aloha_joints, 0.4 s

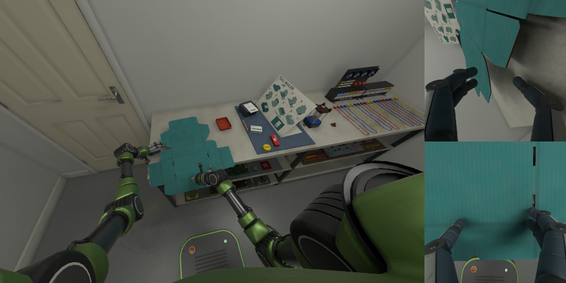R joints -22 -9 104 33 -57 82, 501 -29 10, 58 1 -81, 11 -99 6, 108, tips 0 -63 146, 12 63 147, -12 62 147. L joints 14 29 57 23 -67 -91, 724 217 56, 45 -78 -43, 8 51 -86, 61, tips 0 40 145, 12 -38 146, -12 -38 146. Torso joints 644. Base. Head -12 52. Camera 107 -15 843, 60 -13 -79, -21 -98 0
[0.246, 0.499, 1.001, 0.401, -1.176, -1.596, 0.49, 0.000, 0.040, 0.145, 0.012, -0.038, 0.146, -0.012, -0.038, 0.146, -0.380, -0.165, 1.808, 0.583, -0.998, 1.440, 0.86, 0.000, -0.063, 0.146, 0.012, 0.063, 0.147, -0.012, 0.062, 0.147, 0.644, 0.000, 0.000, 0.000, -0.208, 0.906]

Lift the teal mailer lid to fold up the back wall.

[0.239, 0.497, 1.004, 0.398, -1.176, -1.591, 0.49, 0.000, 0.040, 0.145, 0.012, -0.038, 0.147, -0.012, -0.038, 0.147, -0.377, -0.166, 1.805, 0.589, -1.000, 1.437, 0.87, 0.000, -0.064, 0.146, 0.012, 0.063, 0.147, -0.012, 0.061, 0.147, 0.644, 0.000, 0.000, 0.000, -0.206, 0.907]
